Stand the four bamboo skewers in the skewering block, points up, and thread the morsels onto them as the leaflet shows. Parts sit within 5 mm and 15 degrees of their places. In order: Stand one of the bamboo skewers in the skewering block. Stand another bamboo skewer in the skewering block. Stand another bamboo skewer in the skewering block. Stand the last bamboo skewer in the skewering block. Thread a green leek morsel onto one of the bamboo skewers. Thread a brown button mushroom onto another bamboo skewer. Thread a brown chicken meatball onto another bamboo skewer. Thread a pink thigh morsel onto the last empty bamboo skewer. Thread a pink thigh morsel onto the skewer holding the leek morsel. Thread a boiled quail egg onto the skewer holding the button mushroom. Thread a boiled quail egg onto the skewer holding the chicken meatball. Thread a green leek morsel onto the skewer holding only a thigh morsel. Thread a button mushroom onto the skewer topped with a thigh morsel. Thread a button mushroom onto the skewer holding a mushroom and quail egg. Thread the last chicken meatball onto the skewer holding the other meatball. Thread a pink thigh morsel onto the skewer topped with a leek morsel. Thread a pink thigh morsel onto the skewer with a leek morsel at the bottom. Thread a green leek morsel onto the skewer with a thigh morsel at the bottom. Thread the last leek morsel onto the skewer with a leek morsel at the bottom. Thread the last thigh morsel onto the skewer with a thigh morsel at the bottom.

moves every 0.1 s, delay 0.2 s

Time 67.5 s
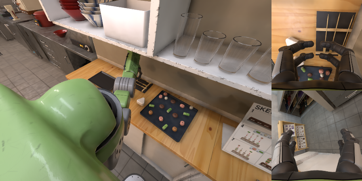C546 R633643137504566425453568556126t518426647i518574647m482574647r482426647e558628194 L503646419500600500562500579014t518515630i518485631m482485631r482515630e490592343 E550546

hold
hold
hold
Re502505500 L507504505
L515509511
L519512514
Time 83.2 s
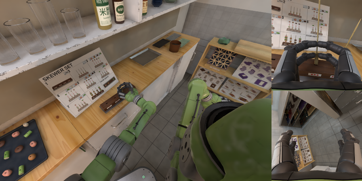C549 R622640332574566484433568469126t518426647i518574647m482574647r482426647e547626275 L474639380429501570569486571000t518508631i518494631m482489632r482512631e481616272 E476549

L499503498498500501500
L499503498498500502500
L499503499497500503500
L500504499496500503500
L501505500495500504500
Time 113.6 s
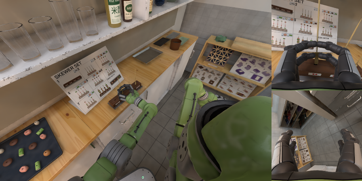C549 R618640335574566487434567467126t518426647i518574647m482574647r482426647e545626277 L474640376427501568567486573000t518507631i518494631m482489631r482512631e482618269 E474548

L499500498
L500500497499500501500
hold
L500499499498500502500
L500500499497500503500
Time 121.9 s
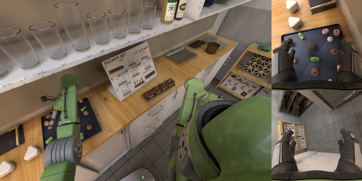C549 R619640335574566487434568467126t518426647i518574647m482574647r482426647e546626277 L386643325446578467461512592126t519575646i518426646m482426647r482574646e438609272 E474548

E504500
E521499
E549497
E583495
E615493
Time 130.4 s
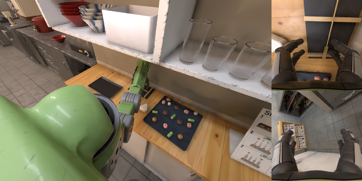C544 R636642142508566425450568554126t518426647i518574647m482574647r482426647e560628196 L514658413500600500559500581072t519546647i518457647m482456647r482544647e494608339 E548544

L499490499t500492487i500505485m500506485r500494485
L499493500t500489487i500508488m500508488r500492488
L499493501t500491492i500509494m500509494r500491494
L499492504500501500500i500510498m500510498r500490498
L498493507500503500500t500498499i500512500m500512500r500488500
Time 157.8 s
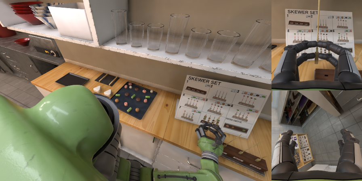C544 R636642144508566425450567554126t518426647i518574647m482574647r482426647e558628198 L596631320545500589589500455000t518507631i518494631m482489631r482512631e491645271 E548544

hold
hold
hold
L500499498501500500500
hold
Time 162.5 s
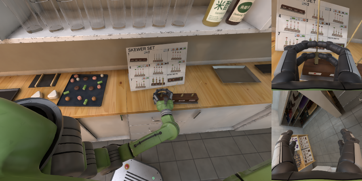C552 R660638220542566438430567524126t518426647i518574647m482574647r482426647e567624231 L541638355499505600599487502000t518507631i518494631m482489631r482512630e471643263 E519552

L498500499500500501500
L498500499500500502500
L499500499500500502500
L500500499500500503500
L501501500500500505500
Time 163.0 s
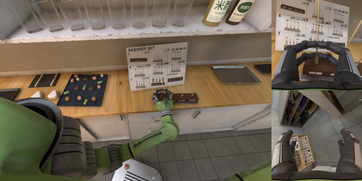C552 R660638220542566438430567524126t518426647i518574647m482574647r482426647e567624231 L540638355498505600599488502000t518507631i518494631m482489631r482512630e471643262 E519552

L502502500500500506500
L502504500499500505500
L502506499499500504500
L501509499
L499500500500500500500
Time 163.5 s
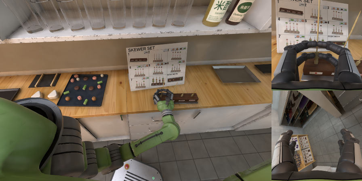C552 R660638220542566438430567524126t518426647i518574647m482574647r482426647e567624231 L542638355498505600600496502000t518507631i518494631m482489631r482512630e472642263 E519552

hold
hold
hold
hold
hold
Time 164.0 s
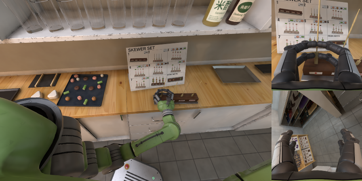C552 R660638220542566438430567524126t518426647i518574647m482574647r482426647e567624231 L542638355498505600600498502000t519507631i518494631m482489631r482512630e472642263 E519552

hold
L497498500500498498500
L495497500500495496500
L495496500500494494500
L497497500500494493500
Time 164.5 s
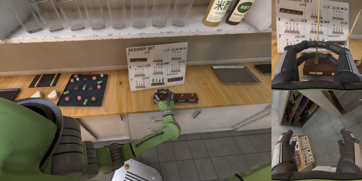C552 R660638220542566438430567524126t518426647i518574647m482574647r482426647e567624231 L542638355496505600600496504000t518507631i518494631m482489631r482512630e473642263 E519552

L499499499500494493500
L499501499
L499502500
L498502500
L498501500
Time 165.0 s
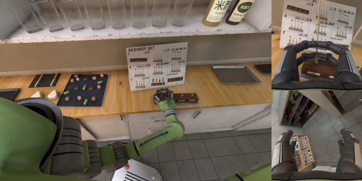C552 R660638220542566438430567524126t518426647i518574647m482574647r482426647e567624231 L541638355488506599598487513000t518507631i518494631m482489631r482512630e477641265 E519552

L498501499
L499501499500500501500
L499501499500500502500m500515491r500485490
L499501499499500503500
L499500499499500503500
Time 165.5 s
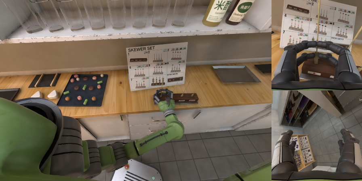C552 R660638220542566438430567524126t518426647i518574647m482574647r482426647e567624231 L541639355488506599598488513000t519507631i518494631m482489631r482512630e477641265 E519552

L500500499500500504500
L502501499500500506500
L502503499500500506500
L502504499500500504500
L501505499500500502500
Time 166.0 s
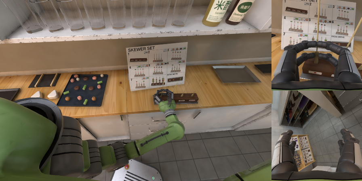C552 R660638220542566438430567524126t518426647i518574647m482574647r482426647e567624231 L541640355487505599599496513000t519507631i518494631m482489631r482512630e477641265 E519552

L500505499
L499505499
L499505499
L499506500
L499506500
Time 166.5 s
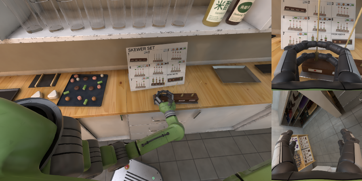C552 R660638220542566438430567524126t518426647i518574647m482574647r482426647e567624231 L542642355487505599599499513000t519507631i518494631m482489631r482512630e478641265 E519552

L499505499
L499504499
L499504500t500495496i500508495m500510493r500490494
Lt500499499i500502499m500503499r500497499
Lt500501500i500499500m500499500r500501500
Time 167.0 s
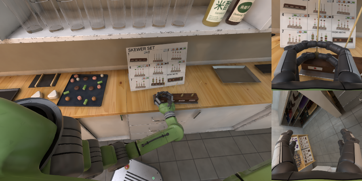C552 R660638220542566438430567524126t518426647i518574647m482574647r482426647e567624231 L542645355487505599599499513000t519507631i518494631m482489632r482512630e478641265 E519552

Lt500502500i500498500m500498500r500502500
Lt500503500i500497500m500497500r500503500
Lt500503500i500497500m500497500r500503500
Lt500507500i500491500m500494500r500507500
L499499499500500500500t500508500i500490500m500494499r500507500
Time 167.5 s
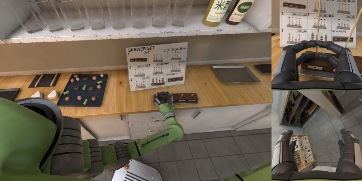C552 R660638220542566438430567524126t518426647i518574647m482574647r482426647e567624231 L542646355487505599599499513001t519509631i518492631m482487632r482514630e478641265 E519552

Lm500496500r500504501
Lm500499500r500500501
hold
Lm500500499
hold
hold
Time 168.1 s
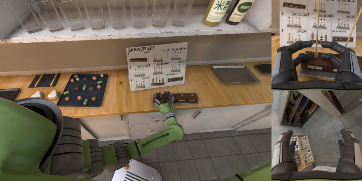C552 R660638220542566438430567524126t518426647i518574647m482574647r482426647e567624231 L542646355487505599599499513020t519518631i518482631m482482631r482518631e478641265 E519552

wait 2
L499496489
L499492477
L500486467
L500481463
L501481467
L501483475
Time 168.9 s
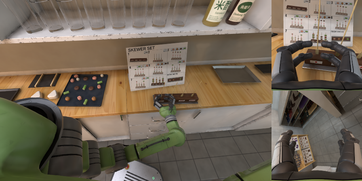C552 R660638220542566438430567524126t518426647i518574647m482574647r482426647e567624231 L542643347487505599599499513020t519518631i518482631m482482630r482518631e476642263 E519552

L500487484
L500492490
L499496495
L499498498
hold
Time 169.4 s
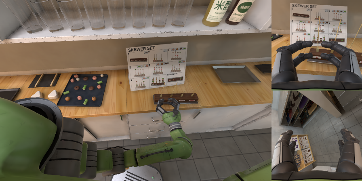C552 R660638220542566438430567524126t518426647i518574647m482574647r482426647e567624231 L543636335487505599599499513020t519518631i518482631m482482630r482518631e475641260 E519552

hold
Lm500500501
Lt500506506i500494506m500494507r500506506
Lt500522515i500477515m500477516r500523515
Lt500543516i500457516m500458516r500543516
Lt500545510i500452509m500453509r500548509
Lt500530502m500467501
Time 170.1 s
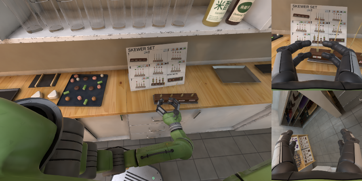C552 R660638220542566438430567524126t518426647i518574647m482574647r482426647e567624231 L543635335487505599599499513035t519525638i518475638m482474638r482525638e476641260 E519552

Lt500516498m500483498r500517498
Lt500507498
Li500498499
L497499500500500499500t500496500i500502500m500502500r500497500
L489500501501498494500t500489500i500508500m500508500r500491500
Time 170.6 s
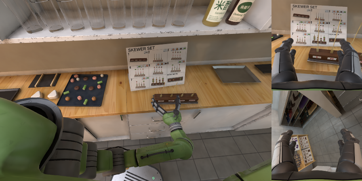C552 R660638220542566438430567524126t518426647i518574647m482574647r482426647e567624231 L543635335487505599599499513126t519573647i518427647m482426647r482574647e476641260 E519552

L479501502503495487500t500488500i500511500m500511500r500488500
L468502505505491480500t500490499i500510499m500510499r500490499
L460501508506489474500t500494499i500510499m500510499r500490499
L453502512507486470500t500495500i500510500m500510500r500489500
L449502516507484467500t500495500i500511500m500511500r500488500
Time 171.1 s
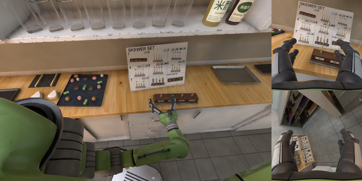C552 R660638220542566438430567524126t518426647i518574647m482574647r482426647e567624231 L535636336481504598596481519107t519561647i518438647m482437647r482562647e472642260 E519552

L449502521508483466500t500495500i500512500m500512500r500488500
L450501525508482466500t500493500i500511500m500511500r500488500
L451501527507481466500t500493500i500511500m500512500r500488500
L452501529507481466500t500492500i500512500m500512500r500488500
L453501530507481466500t500492500i500512500m500512500r500488500
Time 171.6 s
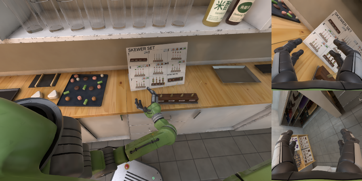C552 R660638220542566438430567524126t518426647i518574647m482574647r482426647e567624231 L510637346459510591562430535082t519552647i518454647m482453647r482545647e465643260 E519552

L453500531507480466500t500491500i500506500m500506500r500495500
L454500531507480466500t500491500i500505500m500505500r500495500
L454500531507480466500t500488500i500504500m500504500
L454500531507480467500t500498500i500506499m500506499r500494499
L454499532507481467500t500494499i500514497m500514497r500487497
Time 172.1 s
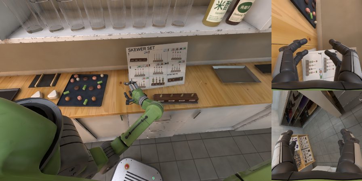C552 R660638220542566438430567524126t518426647i518574647m482574647r482426647e567624231 L485638361442531575496406535056t519539647i518467647m482467647r482532647e467643265 E519552

L454500531507481467500t500497500i500501500m500501500r500501500
L454501531508480466500t500493499i500505499m500505499r500496499
L454500530508480466500t500498500i500494501m500494501r500506501
L454500529507481466500r500504501
L455500528507481467500i500495501m500495501
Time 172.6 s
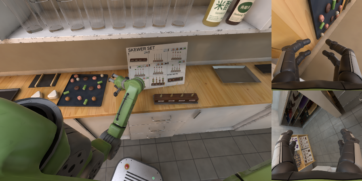C552 R660638220542566438430567524126t518426647i518574647m482574647r482426647e567624231 L462640377444557560435425511039t519530646i518475646m482475646r482526646e467640278 E519552

L456501528507481467500
L460501526507483469500
L465502522507485473500
L472503516505487479500
L478505512504491484500
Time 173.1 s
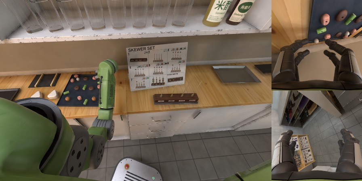C552 R660638220542566438430568524126t518426647i518574647m482574647r482426647e567624230 L440642392465578552406474476043t519529646i518470647m482470647r482530647e459635294 E519552

L488507506503495490500
L495509501
hold
L500501499500500500500
hold
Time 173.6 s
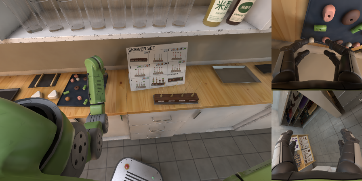C552 R660638220542566438430568524126t518426647i518574647m482574647r482426647e567624230 L432645397477582553408500461043t519529646i518470647m482470647r482530647e453633298 E519552

hold
hold
hold
L500499499
hold
L501499499
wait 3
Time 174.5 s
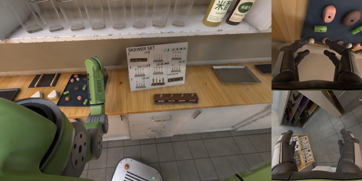C552 R660638220542566438430568524126t518426647i518574647m482574647r482426647e567624230 L432646397477582553408500461043t519529646i518470647m482470647r482530647e453633298 E519552

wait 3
L496508497
L493517494501499500500
L494521494
L496519496t500498501i500503500m500503500r500497500
L498515498t500493500i500508500m500508500r500491500
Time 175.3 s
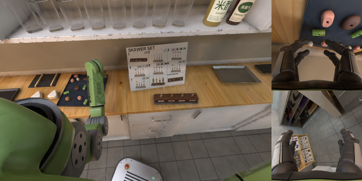C552 R660638220542566438430568524126t518426647i518574647m482574647r482426647e567624230 L430650396477582553408500460043t519529646i518470647m482470647r482530647e453635296 E519552

L499510498t500489500i500512500m500512500r500488500
Lt500498500i500502500m500502500r500498500
Lt500496499i500506498m500505498r500495498
L500501499t500493497i500512495m500508496r500492496
Lt500491497i500514495m500511496r500489496
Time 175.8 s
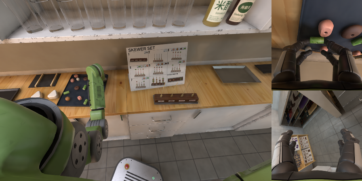C552 R660638220542566438430568524126t518426647i518574647m482574647r482426647e567624231 L429656396477582553408500460033t518525647i518475647m482478647r482522647e453637293 E519552

Lt500489497i500514496m500509497r500491497
Lm500505499r500495499
hold
Lt500490497
L500498499
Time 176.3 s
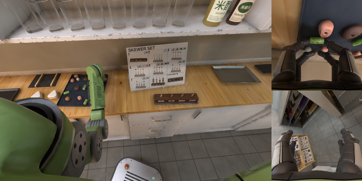C552 R660638220542566438430568524126t518426647i518574647m482574647r482426647e567624231 L430656396477582553408500460031t518523646i518476646m482490642r482510642e453637293 E519552

L500488499
L502477499
L513473495501502500500
L527477488501503500500
L541481482501505500500
L550483478501506499500
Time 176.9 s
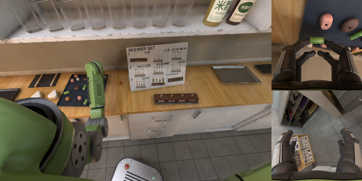C552 R660638220542566438430568524126t518426647i518574647m482574647r482426647e567624230 L432649395478581554408500461031t518523646i518476646m482490642r482510643e453635294 E519552

L555483476501507499500
L558481476502507499500
L558479477502506499500
L558477479501506499500
L559476482500506499500
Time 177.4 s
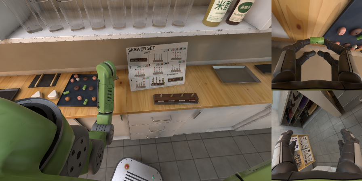C552 R660638220542566438430568524126t518426647i518574647m482574647r482426647e567624231 L457639384484580558404502471031t518523646i518476646m482490642r482510643e461637288 E519552

L560476486500506499500
L561477491500506500500
L562477496500505500500
L562477499499504500500
L562476499498504500500
